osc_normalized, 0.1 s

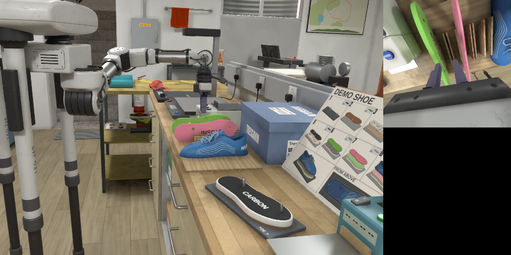R 639 355 140, 1 0 -100, 15 -99 0, 29. Base. Camera 626 -1043 445, -2 96 -27, 100 4 4

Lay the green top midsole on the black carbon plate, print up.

[-0.009, 0.049, -0.011, -0.003, 0.000, 0.029, 0.48, 0.000, 0.000, 0.000]
